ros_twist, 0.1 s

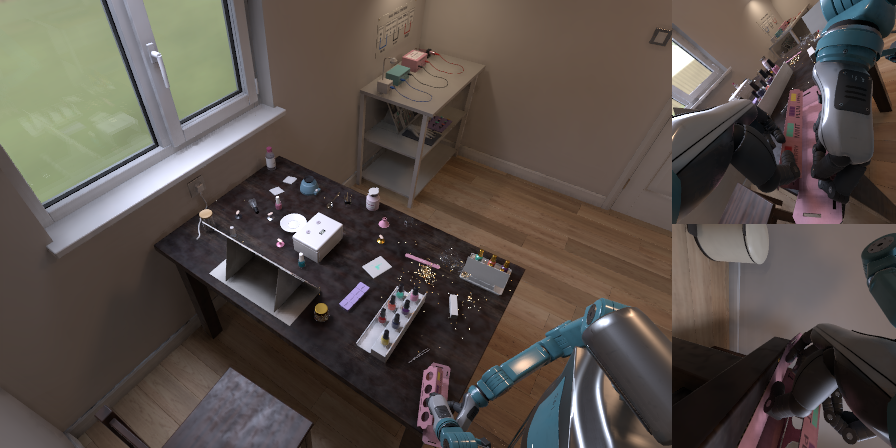R 369 -5 753, 76 14 -63, -18 98 0, 22, tips 17 21 106, 17 73 108, 6 43 74. L 385 5 807, 11 -15 -98, -57 80 -19, 6, tips 18 -31 107, 18 -62 107, 6 -44 74. Base. Camera 454 541 2058, 31 -64 -71, -90 -44 0

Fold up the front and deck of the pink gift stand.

right_twist: {linear: {x: 0.000, y: 0.000, z: 0.000}, angular: {x: 0.00, y: 0.00, z: 0.00}}
right_gripper: {position: 0.024}
right_thumb: {thumb_x: 0.000, thumb_y: 0.000, thumb_z: 0.000}
right_index: {index_x: 0.000, index_y: 0.000, index_z: 0.000}
right_middle: {middle_x: 0.000, middle_y: 0.000, middle_z: 0.000}
left_twist: {linear: {x: -0.011, y: -0.006, z: -0.054}, angular: {x: -0.20, y: -0.06, z: -0.08}}
left_gripper: {position: 0.007}
left_thumb: {thumb_x: 0.000, thumb_y: 0.000, thumb_z: 0.000}
left_index: {index_x: 0.000, index_y: 0.000, index_z: 0.000}
left_middle: {middle_x: 0.000, middle_y: 0.000, middle_z: 0.000}
cmd_vel: {linear: {x: 0.000, y: 0.000}, angular: {z: 0.00}}
